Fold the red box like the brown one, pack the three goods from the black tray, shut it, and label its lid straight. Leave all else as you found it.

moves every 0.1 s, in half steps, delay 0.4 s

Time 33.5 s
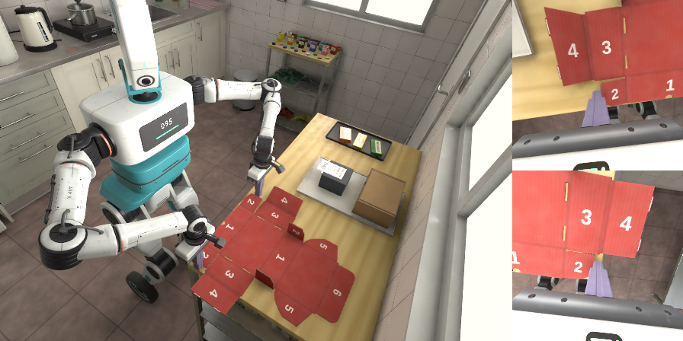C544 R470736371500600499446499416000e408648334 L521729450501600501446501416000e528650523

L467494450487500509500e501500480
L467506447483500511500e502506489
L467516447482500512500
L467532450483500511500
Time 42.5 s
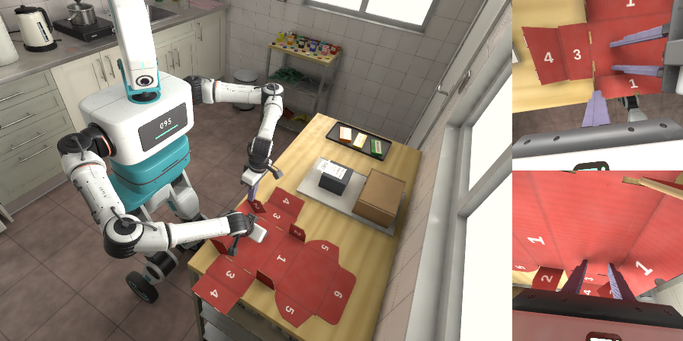C544 R522733410534580550417501555049e433660348 L514715431493600505447500415000e529645502

L512492497
L517472493498500497500
L546470475492500488500
L574482456490500481500
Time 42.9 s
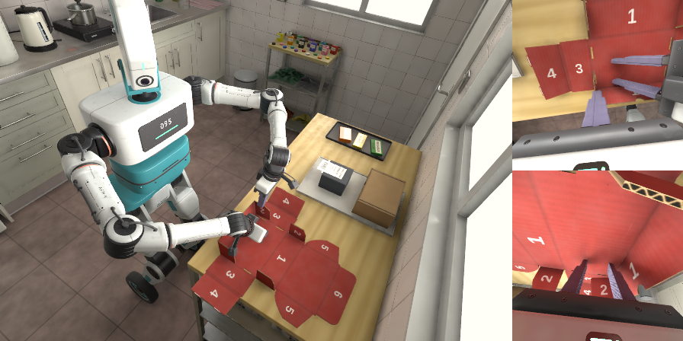C544 R522733410534580550417501555049e433660348 L523717425488599507447500415000e528646495

L597492440486500476500
L609498433482500473500
L612504431481500472500
L611508432482500473500
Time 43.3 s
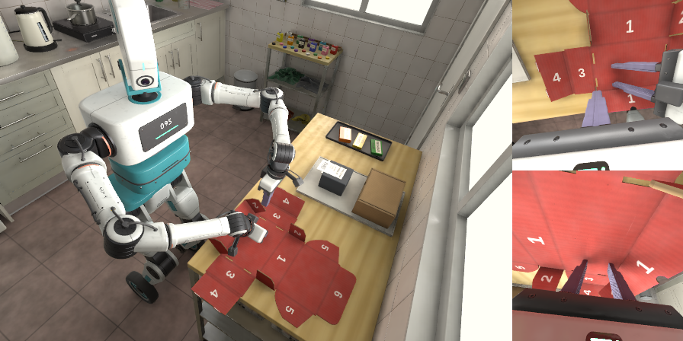C544 R522733410534580550417501555049e433660348 L528712423491600505447500415000e528644494

L604520436486500478500
L592538444492500484500
L568560458
L542574472498500497500
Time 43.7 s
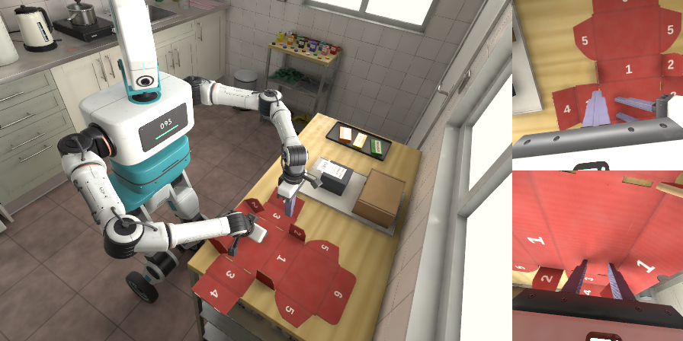C544 R522733410534580550417501555049e433660348 L553710407513599492447500415000e525644484

L519576490
L504568499
L495546503
L489522505
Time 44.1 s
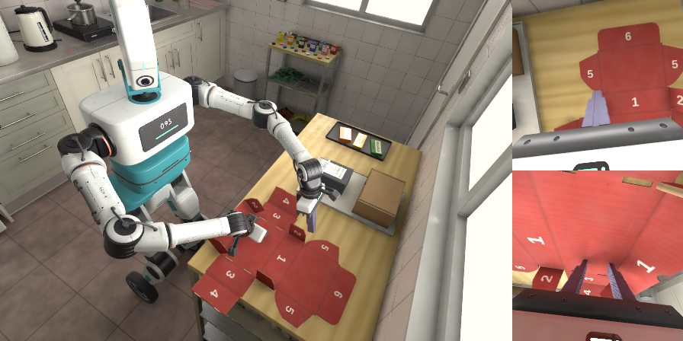C544 R522733410534580550417501555049e433660348 L569717398521597487447500415000e520649473

L488500508
L487486509
L485478510
L483474511
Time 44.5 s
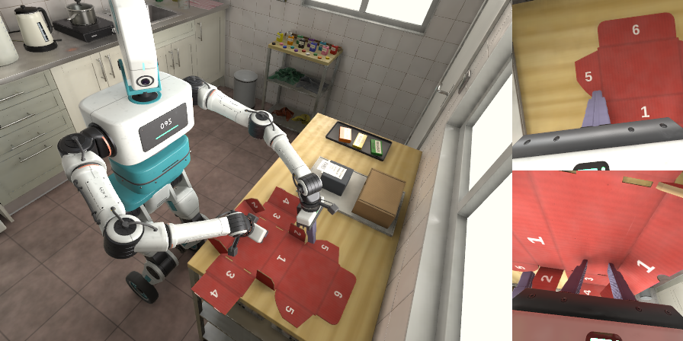C544 R522733410534580550417501555049e433660348 L570730397522597486447500415000e518656470

L480468513
L474466515
L467470519e515470533
L461474521
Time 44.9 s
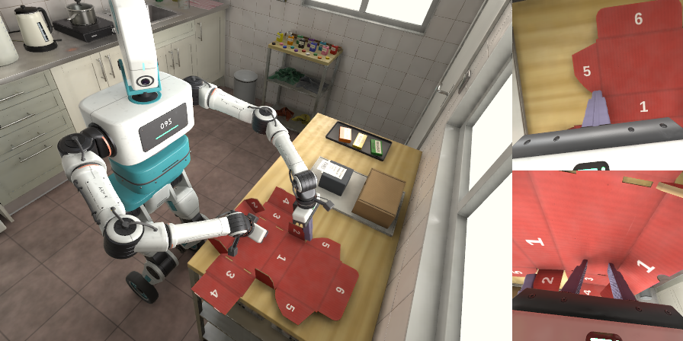C544 R522733410534580550417501555049e433660348 L567728399523596486447500415000e522653476

L456480524
L454490525
L453500526
L453508526
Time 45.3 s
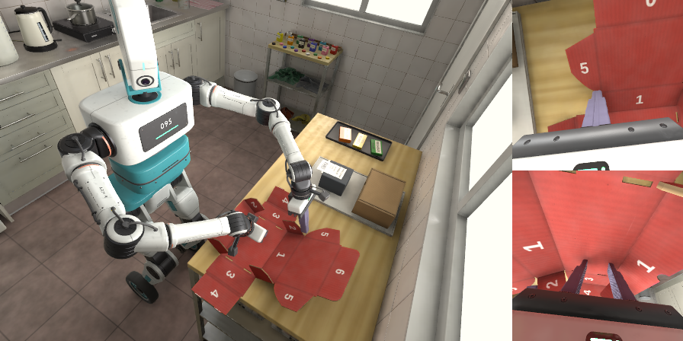C544 R522733410533580550416500555049e433659348 L562720402523596486447500415000e525648483

L456514527
R487540499 L462520523
R486526497 L472522516
R485508491494498506519 L481524510
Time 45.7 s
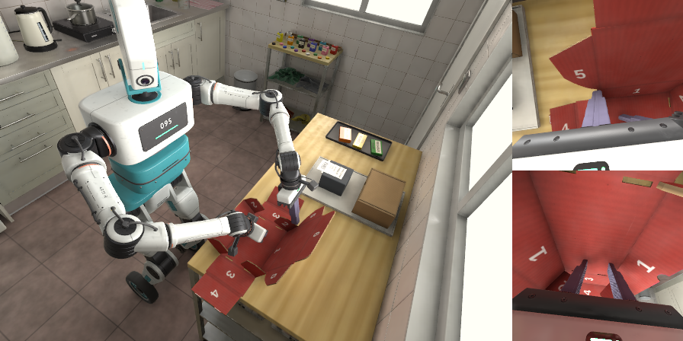C544 R522733410533580550416500555049e433659348 L553716408524596485447500415000e527644491

R484478479491498504500 L484526508
R481446467485500503500 L491526508
R467424454475504502500
R449424440462506504500
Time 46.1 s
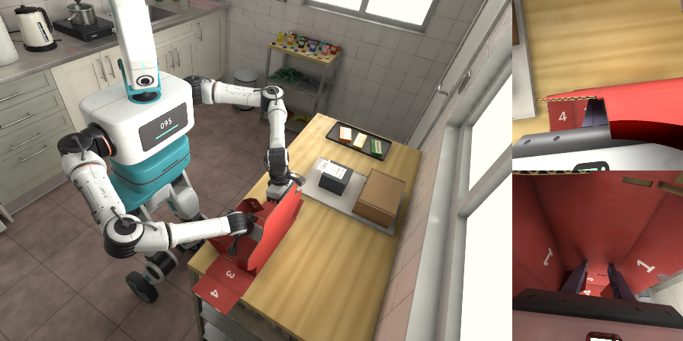C544 R522733410532580550416500554049e433659348 L545717412524596485447500415000e528644497

R429430436453506505500
R412440443450508504500e460388498
R398458450448508505500e462402504
R393476458451508506500
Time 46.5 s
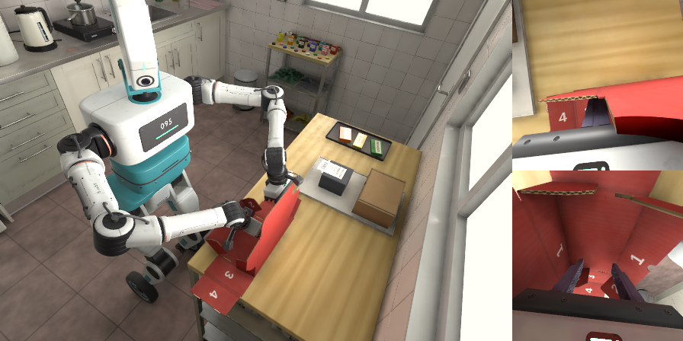C544 R516723403531586540416505554068e429648345 L544717413523596485447499415000e528644498

R411492467460506505500
R437504477472504504500
R468506488485502503500
R489504495
